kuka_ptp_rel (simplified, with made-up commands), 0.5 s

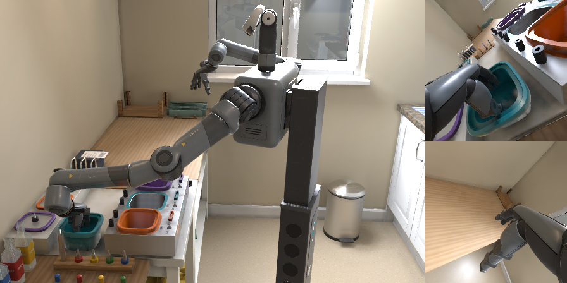R joints -10 85 23 108 -115 77 -138, 499 -447 1199, 1 0 -100, 88 -48 1, 96, tips 17 -13 122, 29 106 123, 6 107 125, -18 107 121. L joints 31 47 -7 44 89 -85 -94, 550 471 916, 3 -9 -100, -34 94 -10, 46, tips 17 -17 123, 27 -81 124, 6 -77 124, -13 -40 66. Torso joints 803. Base. Camera -370 1533 1767, 35 -86 -36, -93 -38 1

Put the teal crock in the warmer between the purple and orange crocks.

R: PTP_REL {A1 -0.01, A2 -0.05, A3 -0.03, A4 -0.15, A5 0.02, A6 -0.09, A7 -0.14}
L: PTP_REL {A1 -0.15, A2 0.02, A3 0.01, A4 0.37, A5 -0.01, A6 0.05, A7 0.23}
L: GRIP(96.0)
L: SET_thumb({thumb_x 2.4, thumb_y 33.4, thumb_z -10.6})
L: SET_index({index_x 1.9, index_y -20.3, index_z -1.4})
L: SET_middle({middle_x 0.0, middle_y -36.2, middle_z -5.8})
SET_base({forward -0.1, left 0.0, turn_left 0.05})
